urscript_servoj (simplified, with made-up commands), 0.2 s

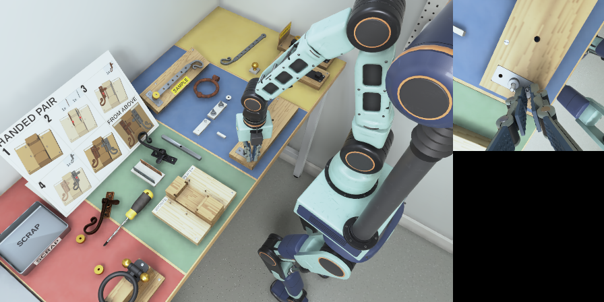R joints -12 9 8 140 -3 31 63, 309 100 42, -1 0 -100, -65 -76 1, 8. Torso joints 363. Base. Camera -68 633 1045, 37 -41 -83, -74 -67 -1
servoj([-0.2075, 0.1608, 0.1451, 2.4458, -0.0448, 0.5448, 1.0919])
rq_move(240)
set_torso([0.363])
set_base([0.000, 0.000, 0.0000])

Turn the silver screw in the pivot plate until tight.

servoj([-0.1777, 0.1602, 0.1738, 2.4462, -0.0561, 0.5453, 0.8995])
rq_move(212)
set_base([0.000, 0.000, 0.0001])
